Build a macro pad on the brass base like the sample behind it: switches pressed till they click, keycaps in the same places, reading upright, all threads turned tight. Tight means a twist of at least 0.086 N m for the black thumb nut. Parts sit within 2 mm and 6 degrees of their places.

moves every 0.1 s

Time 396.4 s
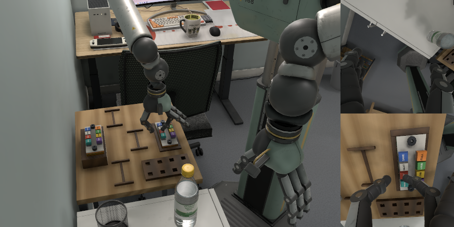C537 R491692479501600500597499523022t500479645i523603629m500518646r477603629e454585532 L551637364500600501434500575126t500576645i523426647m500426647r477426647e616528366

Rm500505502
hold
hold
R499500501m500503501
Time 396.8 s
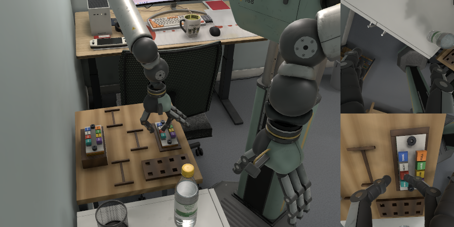C537 R491692479501600500597499523024t500479645i523603629m500520647r477603629e454585532 L551637364500600501434500575126t500576645i523426647m500426647r477426647e616528366

hold
R499500501
hold
Rm500501500
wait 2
R499500500m500499500
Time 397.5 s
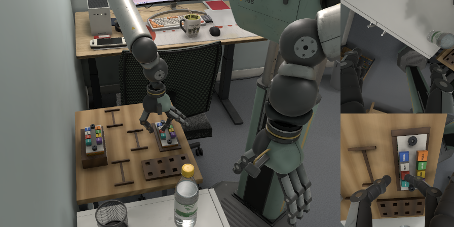C537 R491692479501600500597499523026t500479645i523603629m500522647r477603629e454584533 L551637364500600501434500575126t500576645i523426647m500426647r477426647e616528366

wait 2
Rm500498500
Rm500497500
hold
Rm500496499
Rm500496499
Rm500496499
R500500501
R500499501
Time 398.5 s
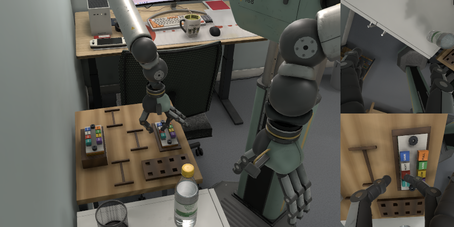C537 R491692479501600500597499523024t500479645i523603629m500520647r477603629e454584533 L551637364500600501434500575126t500576645i523426647m500426647r477426647e616528366

R500497501
R500496501
R501493501m500501500
R501492501
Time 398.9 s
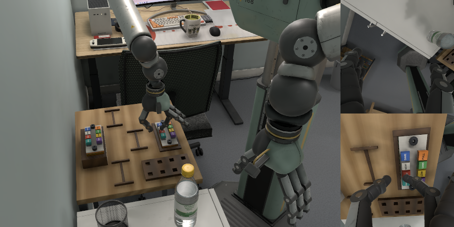C537 R490691479501600500597499523022t500479645i523603629m500519646r477603629e454584533 L551637364500600501434500575126t500576645i523426647m500426647r477426647e616528366

R501494501
hold
hold
hold
R505500502500499500500t500503500m500497500
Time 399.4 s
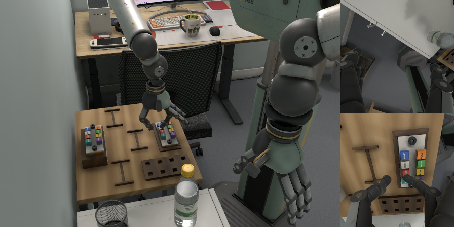C537 R490689479501600500597499523023t500479645i523603629m500520646r477603629e454583533 L551637364500600501434500575126t500576645i523426647m500426647r477426647e616528366

R511500503t500505500m500495500
R513500503
R512501503t500505500m500495500
R508501502t500505500m500495500
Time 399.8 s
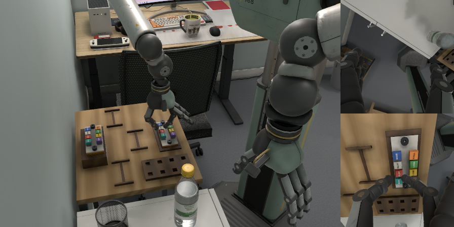C537 R495690480501600500597499524014t500483645i523603629m500515646r477603629e454584532 L551637364500600501434500575126t500576645i523426647m500426647r477426647e616528366

Rt500505500m500495500
Rt500505500m500495500
Rt500505500m500495500
R500499501t500505500m500495500
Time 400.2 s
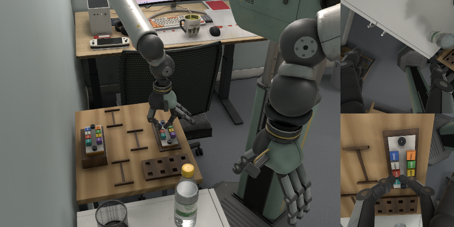C537 R496690480501600500597499524003t500489645i523603629m500509647r477603629e454585532 L551637364500600501434500575126t500576645i523426647m500426647r477426647e616528366

Rt500505500m500495500
Rt500502499m500496498
Rt500512495i500498502m500482491r500498502
Rt500515492i500494505m500477487r500494505
Rt500509496i500493506m500487494r500493506
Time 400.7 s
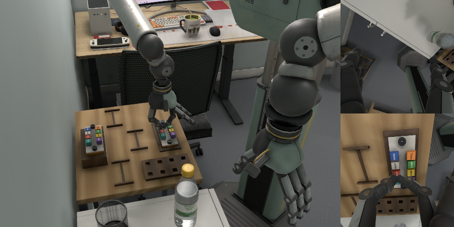C537 R496690480501600500597499524000t500493644i523601631m500505646r477601631e454585532 L551637364500600501434500575126t500576645i523426647m500426647r477426647e616528366

Rt500502499i500493505m500496499r500493505
Ri500494505m500497499r500494505
Rt500501499i500495504r500495504
R500503501501500496500i500496503r500496503
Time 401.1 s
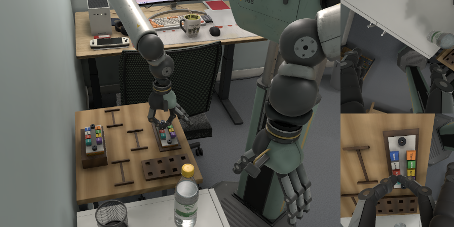C537 R496690480501600500597499524000t500492645i523594637m500506647r477594637e454585532 L551637364500600501434500575126t500576645i523426647m500426647r477426647e616528366

R500506500502500492500i500501499r500501499
R500506500i500503497r500503497
R501504501500500498500i500502498r500502498
R501503502i500499501m500497498r500499501
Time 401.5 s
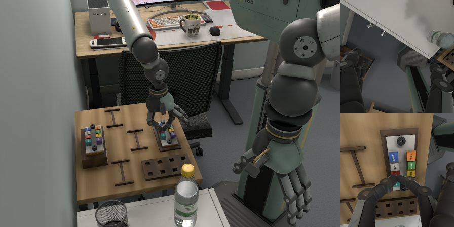C537 R495692480508600502597492524000t500491645i523594636m500506646r477594636e454585533 L551637364500600501434500575126t500576645i523426647m500426647r477426647e616528366

R500502501i500497502r500497502
R501502501
Rt500504498i500501499m500493497r500501499
hold
